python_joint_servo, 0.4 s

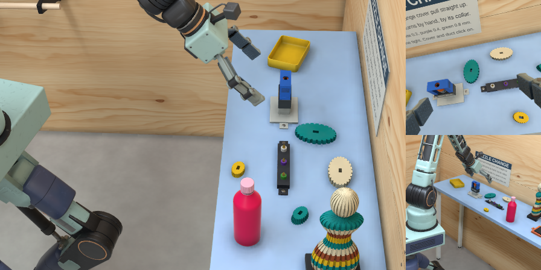R joints -33 18 1 121 97 -11 94, 538 280 894, 63 20 -75, 31 -95 1, 138. Torso joints 236. Base. Camera 797 -709 1723, -26 67 -69, 95 32 -5
arm.servo_j([-0.577, 0.311, 0.018, 2.106, 1.697, -0.192, 1.644])
arm.gripper.move(0.138)
torso.move(0.236)
base.move(0.000, 0.000, 0.000)

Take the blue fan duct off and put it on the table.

arm.servo_j([-0.762, 0.372, 0.021, 2.041, 1.702, -0.368, 1.826])
